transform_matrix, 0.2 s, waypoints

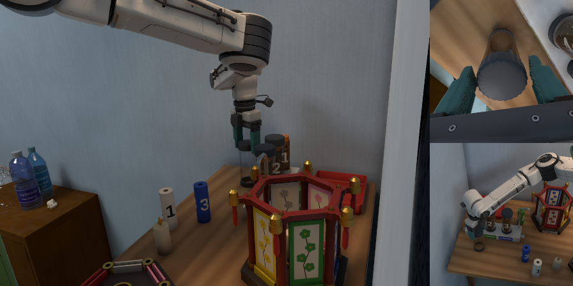R 496 572 135, 0 0 -100, 79 -62 0, 70. Base. Camera 701 -395 490, -29 90 -32, 96 28 -9
matrix: 0.619 0.785 -0.003 0.496 0.785 -0.619 -0.002 0.572 -0.004 -0.001 -1.000 0.135; gripper: 0.070
base: 0.000 0.000 0.000

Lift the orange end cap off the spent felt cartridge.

matrix: 0.619 0.785 -0.002 0.496 0.785 -0.619 -0.002 0.572 -0.002 0.000 -1.000 0.137
